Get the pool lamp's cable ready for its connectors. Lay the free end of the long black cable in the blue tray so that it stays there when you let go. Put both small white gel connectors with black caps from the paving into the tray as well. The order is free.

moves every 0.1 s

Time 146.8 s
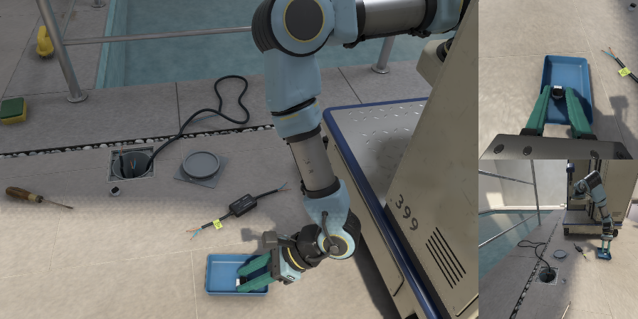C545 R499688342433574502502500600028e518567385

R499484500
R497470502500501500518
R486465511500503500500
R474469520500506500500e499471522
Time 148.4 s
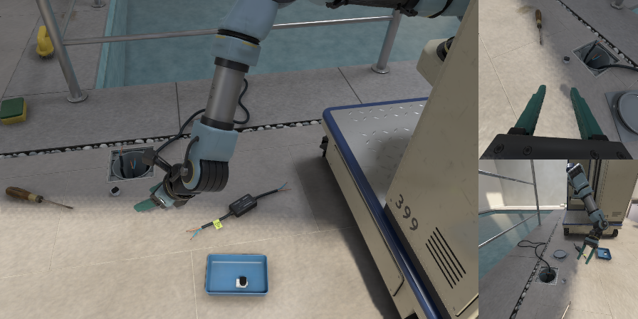C545 R441673386439572534548500587046e515557410

R458499532500510501500e497523507
R459501531500509501500
R463509530500508501500
R468515526500507501500
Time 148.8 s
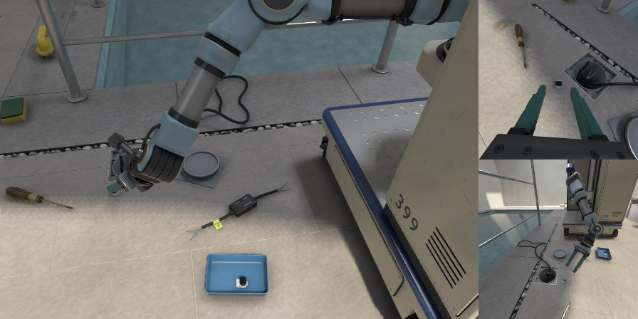C545 R424674400444571543561500580046e514569412

R478520517500504501500
R489520508
R496513502
hold
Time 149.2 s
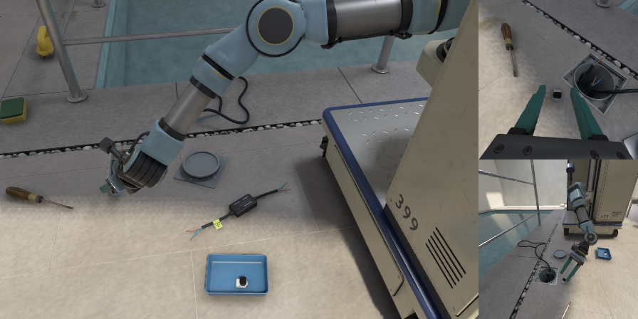C545 R417682405446571545564500577046e514581410

hold
hold
hold
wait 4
R500500500500500500494
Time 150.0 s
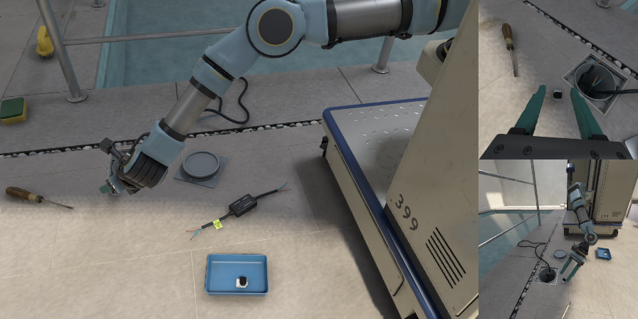C545 R417682405445571545563500577046e514581410

R499502500500499500500
R499504500500498500500
R499504501
R499504502500498500500
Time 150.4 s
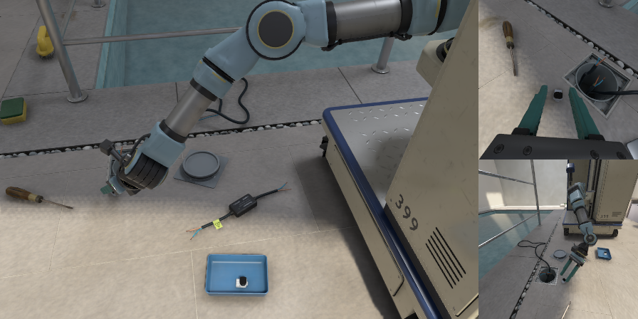C545 R417684405445571544562500578040e514582410

R499505501
R500505501500499501500
R500504500500499501500
R500503500
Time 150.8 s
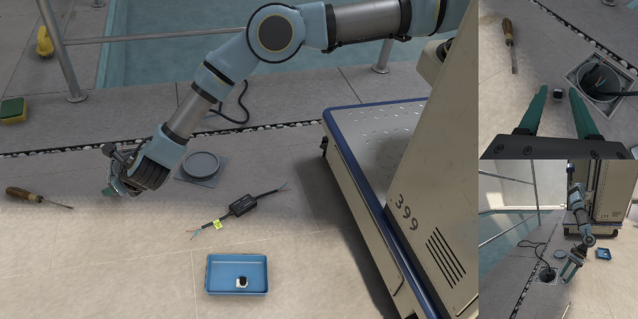C545 R416686406443570543560500580040e514583410

R500504500
R500504500
R500504500
R500505500
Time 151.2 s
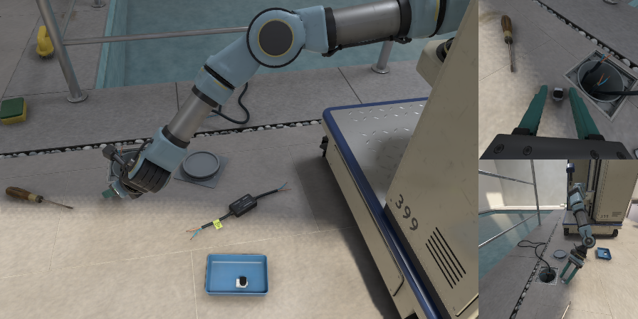C545 R416688406443570542560501580040e515585409

R500505500
R500504500
R500503500
R500499500
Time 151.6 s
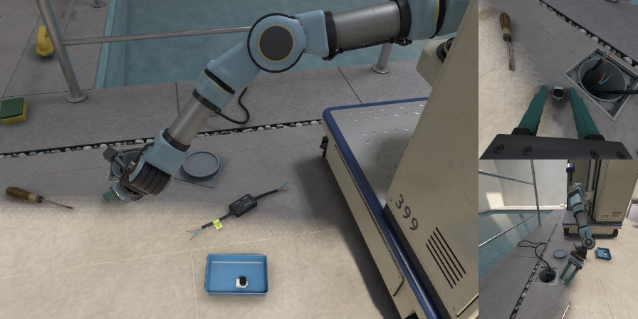C545 R416690406443570543560500580040e515587409

hold
hold
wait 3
R500498500
R500497500500500500476
